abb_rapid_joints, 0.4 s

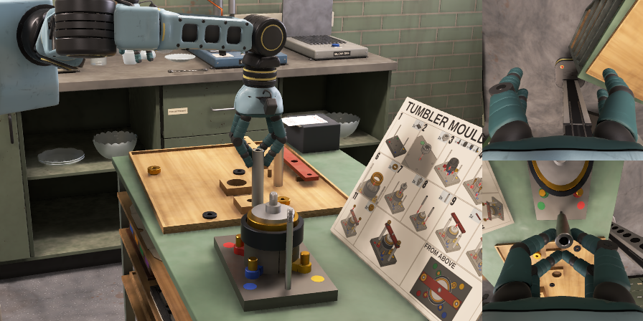R joints 63 120 -70 106 -78 85 17, 257 -578 175, -3 1 -100, -87 49 3, 15, tips 19 -15 131, 19 17 132, -19 4 127, -19 -7 128. L joints 101 36 -84 101 -79 100 -24, 453 114 247, 0 0 -100, 0 -100 0, 112, tips 19 66 131, 19 -66 131, -19 -66 131, -19 66 131. Torso joints 775. Base. Camera -579 -1435 576, 64 69 -32, 73 -68 1
T_ROB_R: MoveAbsJ [63.5,120.3,-69.6,106.3,-78.3,85.3,17.0], vmax, fine, tool0;
T_ROB_R: g_MoveTo 15.4;
T_ROB_R: Set_thumb [18.8,-14.5,130.9];
T_ROB_R: Set_index [18.6,17.1,131.8];
T_ROB_R: Set_middle [-18.6,4.3,127.4];
T_ROB_R: Set_ring [-18.6,-6.6,127.6];
T_ROB_L: MoveAbsJ [100.6,36.4,-84.5,100.8,-79.3,99.9,-24.3], vmax, fine, tool0;
T_ROB_L: g_MoveTo 111.7;
T_ROB_L: Set_thumb [18.6,66.1,131.0];
T_ROB_L: Set_index [18.6,-66.1,131.0];
T_ROB_L: Set_middle [-18.6,-66.1,131.0];
T_ROB_L: Set_ring [-18.6,66.1,131.0];
Set_torso [775.4];
Set_base [0.0,0.0,0.0];

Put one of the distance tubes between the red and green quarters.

T_ROB_R: MoveAbsJ [63.2,118.4,-78.9,106.9,-81.7,75.9,17.8], vmax, fine, tool0;
T_ROB_R: g_MoveTo 0.8;
T_ROB_R: Set_thumb [18.8,1.6,123.8];
T_ROB_R: Set_index [18.6,-10.9,117.9];
T_ROB_R: Set_middle [-18.6,-9.4,119.7];
T_ROB_R: Set_ring [-18.6,7.4,120.5];
T_ROB_L: MoveAbsJ [100.5,36.5,-84.4,100.9,-79.3,99.9,-24.3], vmax, fine, tool0;
Set_base [0.1,0.1,0.0];
